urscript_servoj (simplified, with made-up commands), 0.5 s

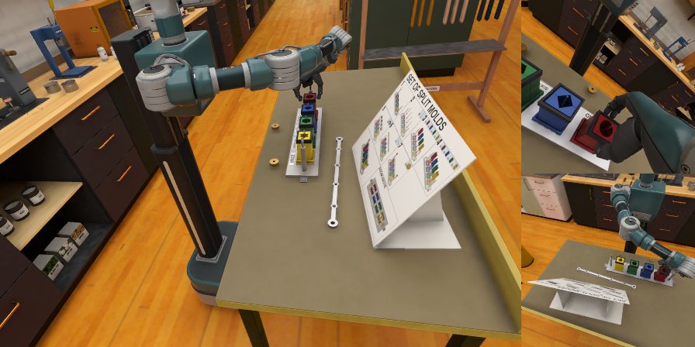R joints 86 -23 -92 45 121 -103 -112, 406 251 958, 0 -1 -100, -100 -6 0, 55, tips 15 12 124, 24 81 125, 7 81 125, -10 41 57, -22 41 52. Torso joints 692. Base. Camera 551 -836 1481, -27 73 -62, 96 23 -14
servoj([1.5035, -0.3964, -1.6040, 0.7812, 2.1168, -1.7967, -1.9635])
rq_move(110)
set_thumb([0.015, 0.012, 0.124])
set_index([0.024, 0.081, 0.125])
set_middle([0.007, 0.081, 0.125])
set_ring([-0.010, 0.041, 0.057])
set_little([-0.022, 0.041, 0.052])
set_torso([0.692])
set_base([0.000, 0.000, 0.0000])

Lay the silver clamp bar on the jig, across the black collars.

servoj([1.5352, -0.3617, -1.5709, 0.8237, 2.1287, -1.8226, -1.9381])
rq_move(102)
set_thumb([0.015, 0.010, 0.124])
set_index([0.024, 0.083, 0.125])
set_middle([0.007, 0.083, 0.125])
set_ring([-0.010, 0.042, 0.065])
set_little([-0.022, 0.039, 0.058])
set_base([0.000, 0.000, 0.0001])
